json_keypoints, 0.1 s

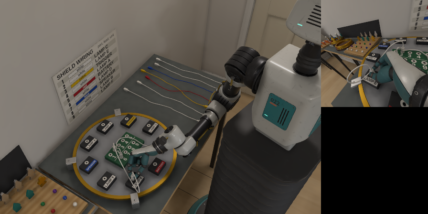R 400 -332 84, 72 31 -62, 43 -90 5, 0, tips 16 37 124, 16 58 126, 7 45 63, -10 43 56, -22 42 51. Base. Camera 762 204 1142, -48 -50 -72, -72 69 0
{"arm": {"points": [314.0, -369.3, 158.6, 396.1, -323.1, 83.6, 404.7, -341.1, 84.6], "thumb": [16.2, 37.1, 124.2], "index": [15.8, 57.6, 125.7], "middle": [6.7, 45.3, 62.5], "ring": [-10.0, 43.0, 55.7], "little": [-21.9, 42.1, 50.7]}, "base": [0.0, 0.0, 0.000]}

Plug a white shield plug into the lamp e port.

{"arm": {"points": [314.4, -367.9, 150.8, 395.9, -321.7, 75.2, 404.5, -339.7, 76.0], "thumb": [18.0, 62.6, 113.2], "index": [20.9, 31.5, 113.7], "middle": [6.6, 45.4, 62.5], "ring": [-10.2, 43.2, 55.6], "little": [-21.3, 41.2, 51.4]}, "base": [0.1, 0.0, 0.000]}
